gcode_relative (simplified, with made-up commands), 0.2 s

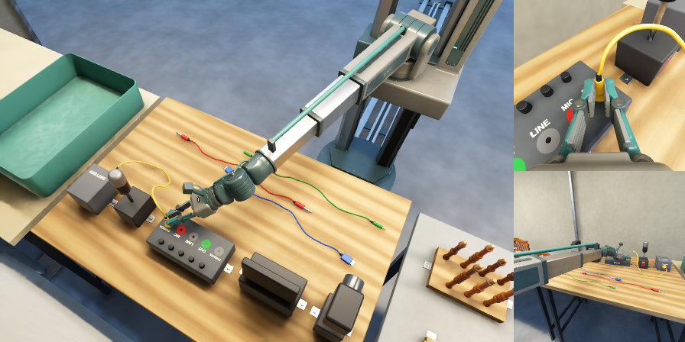R 947 -376 75, 65 -64 -41, -70 -71 1, 11. Base. Camera 1201 61 954, -49 -28 -83, -49 87 -1

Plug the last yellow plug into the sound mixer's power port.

G91 G1 X-0.4 Y-0.3 Z-4.2 A0.0 B0.0 C0.0 S0.0
M100 (base) -0.2 0.0 0.0
